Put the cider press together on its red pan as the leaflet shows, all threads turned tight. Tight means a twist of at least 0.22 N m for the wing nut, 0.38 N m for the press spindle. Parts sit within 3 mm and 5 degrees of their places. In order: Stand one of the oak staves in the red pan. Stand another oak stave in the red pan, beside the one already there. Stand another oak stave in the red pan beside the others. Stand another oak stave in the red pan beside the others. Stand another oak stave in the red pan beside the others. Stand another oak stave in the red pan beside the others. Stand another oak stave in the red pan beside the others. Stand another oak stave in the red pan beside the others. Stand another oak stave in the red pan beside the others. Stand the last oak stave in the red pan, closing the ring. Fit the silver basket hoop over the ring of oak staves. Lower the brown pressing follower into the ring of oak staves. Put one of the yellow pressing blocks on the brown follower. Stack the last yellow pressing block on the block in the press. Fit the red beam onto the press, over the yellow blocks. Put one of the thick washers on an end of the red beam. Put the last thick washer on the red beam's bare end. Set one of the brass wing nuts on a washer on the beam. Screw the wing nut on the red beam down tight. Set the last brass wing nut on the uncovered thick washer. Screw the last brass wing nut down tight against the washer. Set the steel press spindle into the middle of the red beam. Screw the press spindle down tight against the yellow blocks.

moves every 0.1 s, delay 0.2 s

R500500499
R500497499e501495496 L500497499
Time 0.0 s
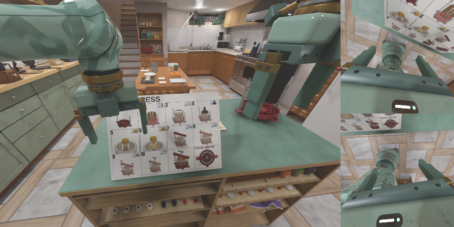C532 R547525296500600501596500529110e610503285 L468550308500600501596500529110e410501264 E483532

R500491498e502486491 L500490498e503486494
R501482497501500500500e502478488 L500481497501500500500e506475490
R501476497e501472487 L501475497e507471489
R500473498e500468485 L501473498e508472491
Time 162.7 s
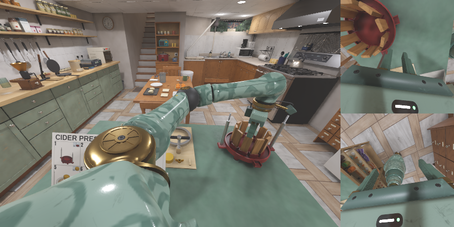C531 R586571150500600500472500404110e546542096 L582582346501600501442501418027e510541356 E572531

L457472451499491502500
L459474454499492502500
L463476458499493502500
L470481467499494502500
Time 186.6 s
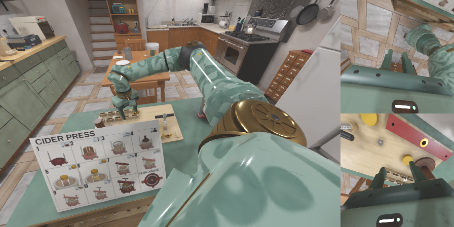C542 R440606368493599510437504422064e509531354 L394559218499600500596501527027e397517147 E442542

R436502497501499504500
R444502497501499504500
R459501498
R473500499501500503500
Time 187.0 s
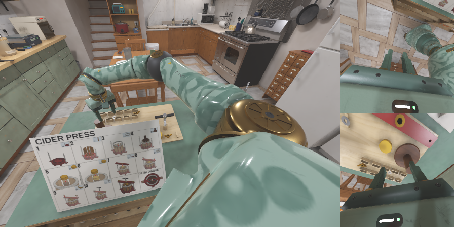C542 R410607366489599510438501421064e485537342 L394559218499600500596501527027e397517147 E442542

R486499500
R494500501
hold
hold
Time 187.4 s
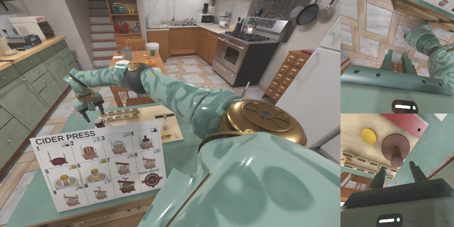C542 R403608366487599510438500421064e477540336 L394559218500600500596501527027e397517147 E442542

hold
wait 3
R501499500
R501498500
hold
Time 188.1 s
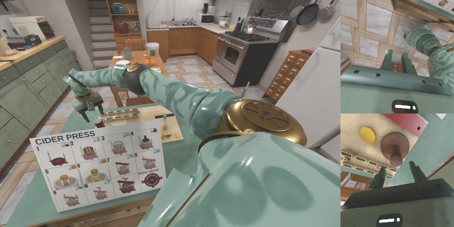C542 R403608366486598511438500421064e477540336 L394559218500600500596500527027e397517147 E442542

hold
hold
R499506503503500504500
R498514505507500508500
R499526504507500510500
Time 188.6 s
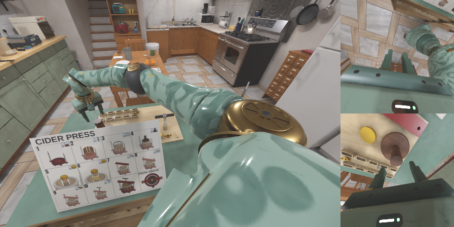C542 R402608366486598511438500421064e478540337 L394559218500600500596500527027e397517147 E442542

R499533503506500509500
R499530502
R500522500
R500511499
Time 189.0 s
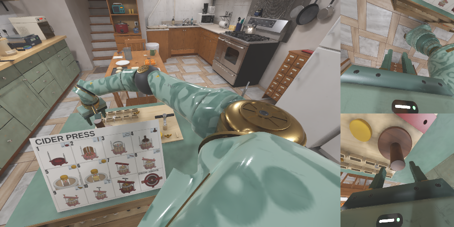C542 R402619368474594520439500421064e483546340 L394559218500600500596500527027e397517147 E442542

hold
hold
R501500500501500500460
R501500500501500500460
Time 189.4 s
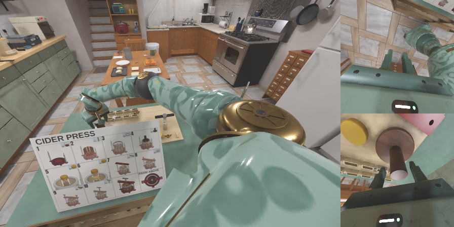C542 R401623368473594520439500421064e483548340 L394559218500600500596500527027e397517147 E442542

R501499500500500500460
hold
hold
R500500500500500500460
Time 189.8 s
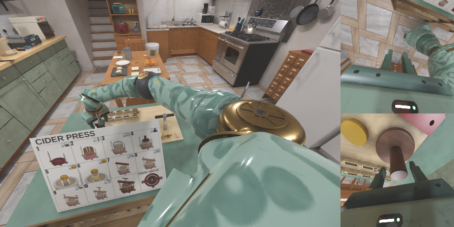C542 R402623368473594521439500421064e483548340 L394559218500600500596500527027e397517147 E442542

R500501500500500500490
R500500500500500500490
R500500500500500501490
hold
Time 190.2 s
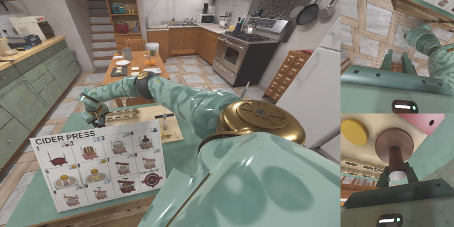C542 R402623368474594521439500421039e482548340 L394559218500600500596500527027e397517147 E442542

hold
hold
hold
R500491500
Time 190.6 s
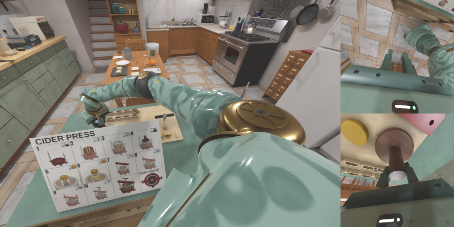C542 R402623368473594521438500421039e483548340 L394559218500600500596500527027e397517147 E442542

R502479500
R507462502
R516451503500501500500
R535453507499503499500
R553462512499505499500
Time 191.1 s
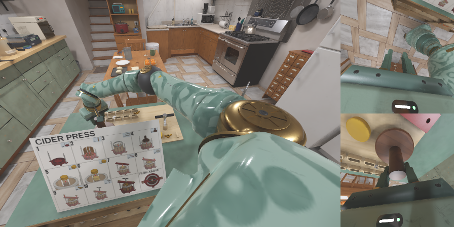C542 R403613368473594521438500421039e488539345 L394559218500600500596500527027e397517147 E442542

R564470515499505499500
R567473515499505499500
R567475515499506499500
R567476515500506499500
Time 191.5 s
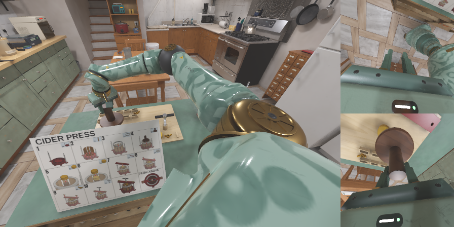C542 R428596374475594523433500426039e512529355 L394559218500600500596500527027e397517146 E442542

R567476515500506499500e565491502
R567476515499506500500
R567476514499506500500
R567476514500505499500
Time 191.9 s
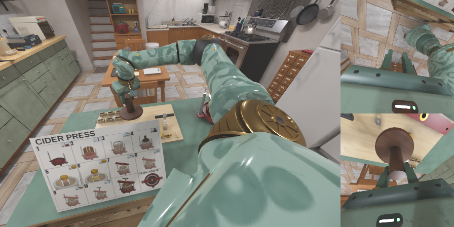C542 R452588379477594524427500431039e540526356 L394559218500600500596500527027e397517147 E442542

R567476515500505499500
R566476515499506499500
R566476515500506500500
R566476515500505500500
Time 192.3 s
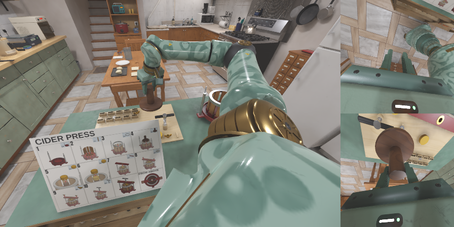C542 R480578385479594526422500437039e564533351 L394559218500600500596500527027e397517147 E442542

R567476515500505500500
R567476516500506499500
R566476516500506499500
R566476515500506500500
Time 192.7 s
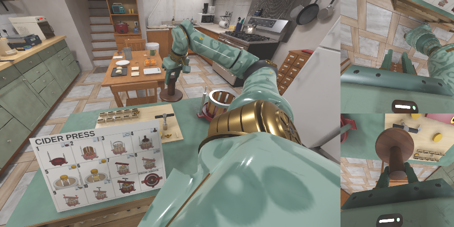C542 R511567392481594527417500444039e578544342 L394559218500600500596500527027e397517147 E442542

R566476515500506500500e521499482
R567476515501506500500e522487482
R567476515501506500500e521479481 Le500500500
R567476515501506500500e518474482
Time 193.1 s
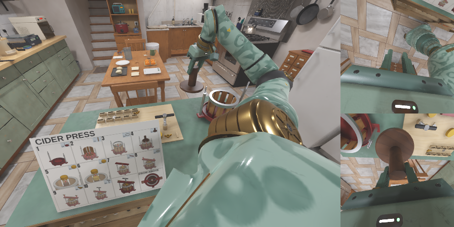C542 R535559397483594528413499450039e586544335 L394559218500600500596500527027e397517147 E442542

R566475516501506500500e513474486
R566478516501506500500e509474489
R564495515501505500500e508486488
R557515514502505500500e508499490
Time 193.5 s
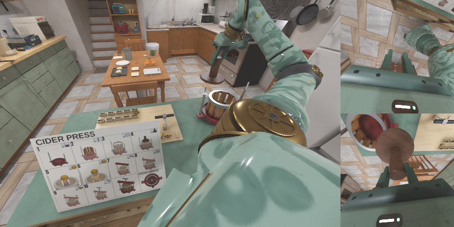C542 R563550403485594530409499458039e592534329 L394559218500600500596500527027e397517147 E442542

R538540509501504499500e509517488
R518558504e509528487
R505563501e507533489
R500557499e504530490 Le500500500
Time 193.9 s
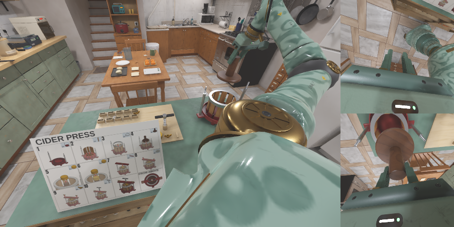C542 R583563408488594532407500463039e595539324 L394559218500600500596500527027e397517147 E442542

R500542499500500501500
R500527499
R500513499
hold
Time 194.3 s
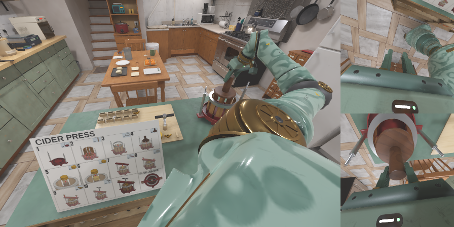C542 R583581408487594531407500463039e597549321 L394559218500600500596500527027e397517147 E442542

hold
hold
hold
hold
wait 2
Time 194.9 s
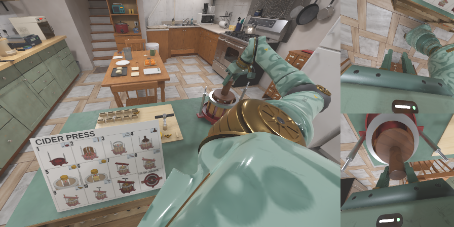C542 R583584408487594531407500463039e597549321 L394559218500600500596500527027e397517147 E442542

hold
R500506498500500498500
R501515497500500496500
R501526498
R501533500500500499500e498517497
R502537500
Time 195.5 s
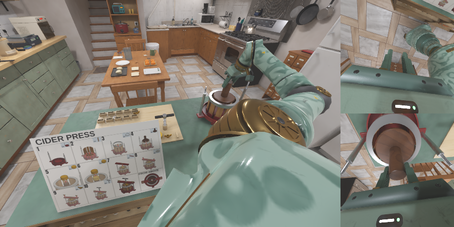C542 R583590407490594531407503463039e597551320 L394559218500600500596500527027e397517147 E442542

R502537500
R501536499
R501535499e496516498
R501528499e496515498
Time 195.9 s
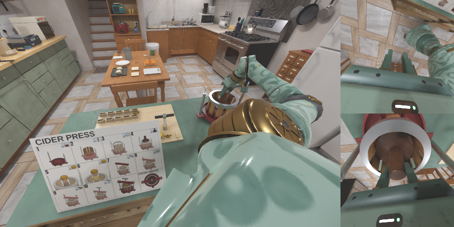C542 R584606407491595531407503463039e596558318 L394559218500600500596500527027e397517147 E442542

R501519500
R501509500
hold
R500499499
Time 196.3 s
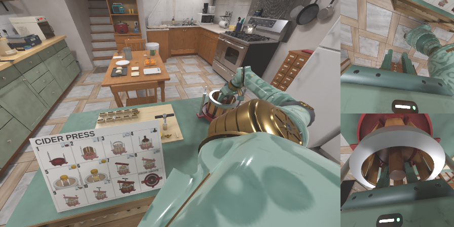C542 R584615407491595531407503463039e595562318 L394559218500600500596500527027e397517147 E442542

hold
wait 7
R499501500501501500500
R498503500502501500500
hold
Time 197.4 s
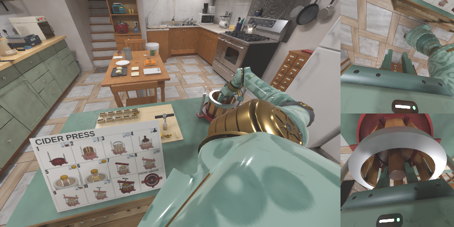C542 R584615407491594532407503463039e595563318 L394559218500600500596500527027e397517147 E442542

hold
hold
R500501500500500500523
hold
hold
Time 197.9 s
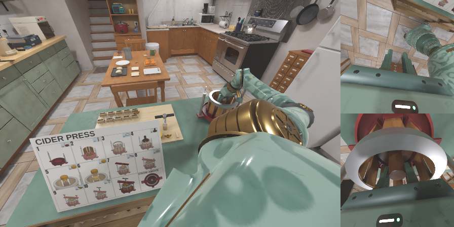C542 R583616407491594533407504463039e595563318 L394559218500600500596500527027e397517147 E442542

hold
R500494499
R500486499
R500478499
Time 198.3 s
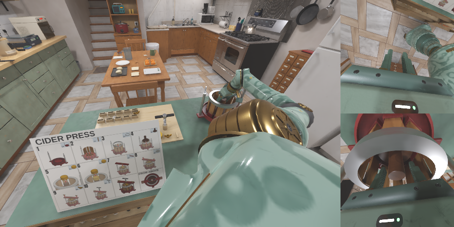C542 R583616407491594533407504463062e595563317 L394559218500600500596500527027e397517147 E442542

R500473500
R498469498e503490501
R494466495499499500500
R484471485498499500500
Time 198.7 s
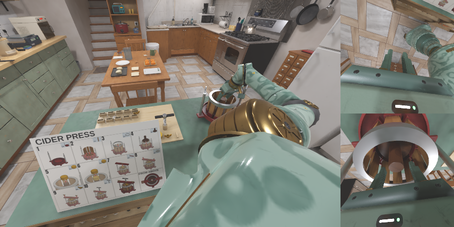C542 R583607407491594533407504464062e596558317 L394559218500600500596500527027e397517147 E442542

R471482472496500499500
R460496462495500499500e507500487
R452509457494500498500e504506489
R446516458493500499514e501506495
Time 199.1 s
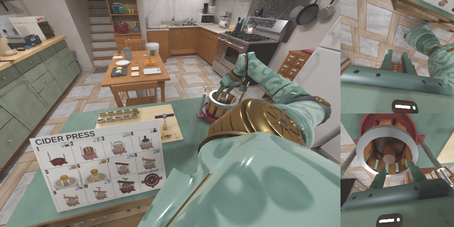C542 R575597399492595530407504463062e599555314 L394559218500600500596501527027e397517147 E442542

R443519462493500499500e496503506
R440519467493500499500e490503517
R438518472493500498500e484502527
R436518477493499498500e479492537
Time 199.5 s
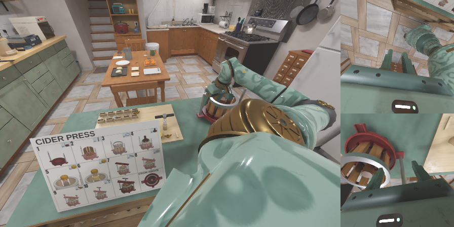C542 R552603384494597523407503463076e598557315 L394559218500600500596501527027e397517147 E442542

R435518479493499499500e473481544
R435518479493500499500e465471549
R435517479493501499500e456465551
R435517479493500499500e446467549
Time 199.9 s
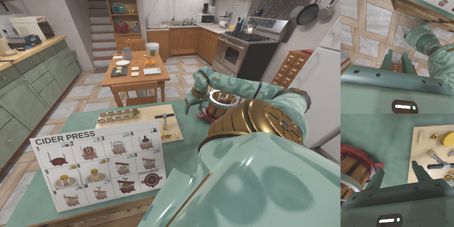C542 R525610375497599514407502463076e587550333 L394559218499600500596501527027e397517147 E442542

R434518480494500499500
R437517481494500499500e434481535
R442515482494500499500e436490526
R455515485496500500500
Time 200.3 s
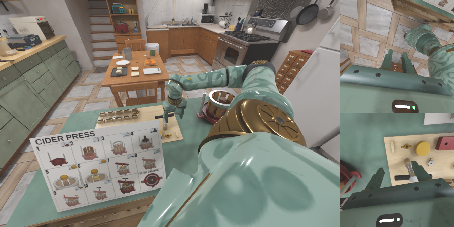C542 R495619366500600504407501463076e562538351 L394559218499600500596501527027e397517147 E442542

R473515491498500501500
R488512496499500501500
R496506499
R499502500
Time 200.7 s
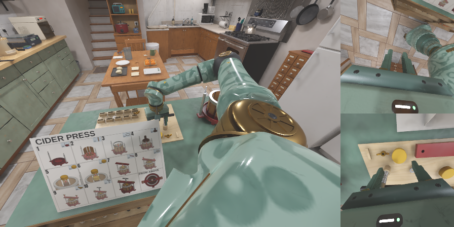C542 R483624362501600500407501462076e547538356 L394559218500600500596500527027e397517147 E442542

hold
hold
hold
R501508497
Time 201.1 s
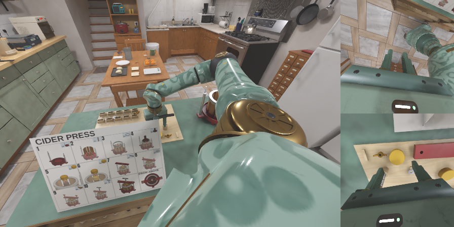C542 R482625362500600500407500462076e547538356 L394559218500600500596500527027e397517147 E442542

R501518495
R501529495
R500533497
R500529498
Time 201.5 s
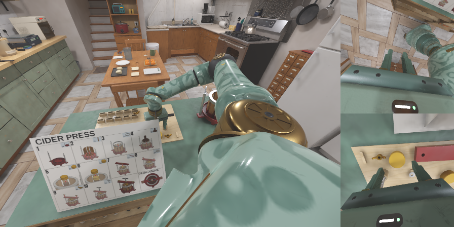C542 R482632360500600500407500462076e544540357 L394559218500600500596500527027e397517147 E442542

R500520499
R501510499
hold
hold
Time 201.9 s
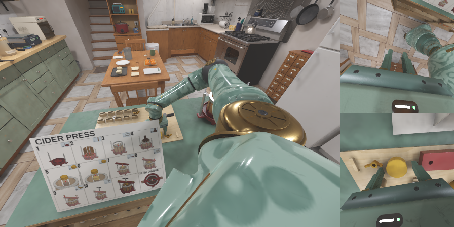C542 R482641360500600500407500462076e541544357 L394559218500600500596500527027e397517147 E442542

R500500500500501500460
R500500500500501500460
R500499500500500500460
R500499500500500500490
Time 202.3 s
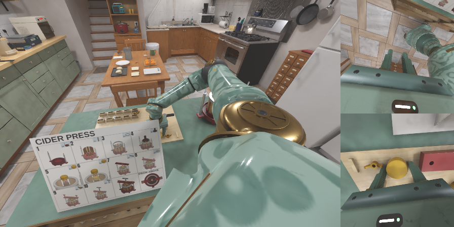C542 R482641360500600500407500463050e541544357 L394559218500600500596500527027e397517147 E442542

R500499500500500500490
R501500500500500500490
hold
hold
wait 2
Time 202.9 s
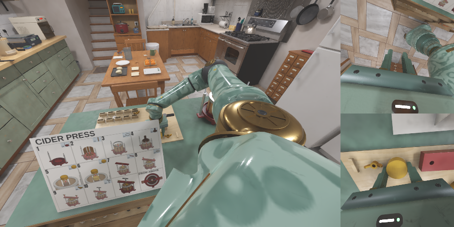C542 R482642360500600500407500463050e541544357 L394559218500600500596500527027e397517147 E442542

hold
R500490500
R501480499
R507467498
R518459497
R537463495500502500500
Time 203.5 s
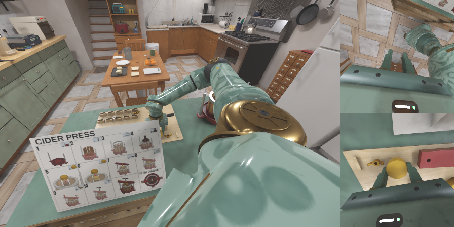C542 R483634360500600500407500463050e545541356 L394559218500600500596500527027e397517147 E442542

R555473492499503500500
R564479492499504499500
R566480495500504499500
R564480503500504499500
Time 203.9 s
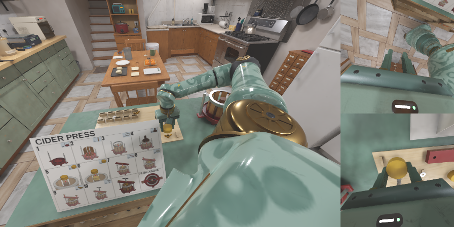C542 R503621357499600500406499466050e570541347 L394559218500600500596500527027e397517147 E442542

R563480512500504499500e551507453
R560479523499505499500e538504460
R556479532500505500500e526499469 Le500499500
R553479539500504499500e515494480
